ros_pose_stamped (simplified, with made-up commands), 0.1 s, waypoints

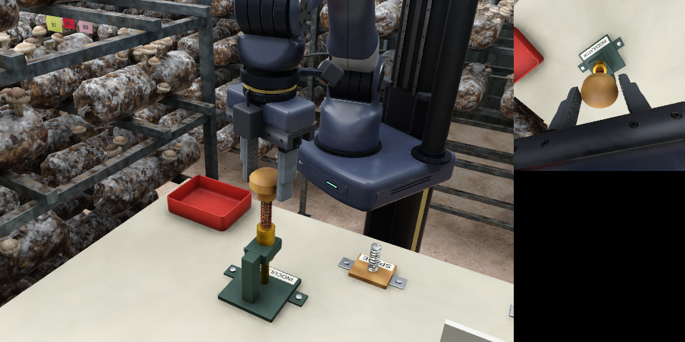R 500 316 183, 0 -1 -100, -18 98 -1, 54. Camera 790 758 492, -46 -74 -49, -85 52 1
pose: {position: {x: 0.5001, y: 0.3162, z: 0.1830}, orientation: {x: -0.091, y: 0.996, z: -0.005, w: 0.002}}
gripper: {position: 0.0544}

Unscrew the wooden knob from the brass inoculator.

pose: {position: {x: 0.5004, y: 0.3167, z: 0.1834}, orientation: {x: 0.348, y: 0.937, z: -0.004, w: 0.002}}
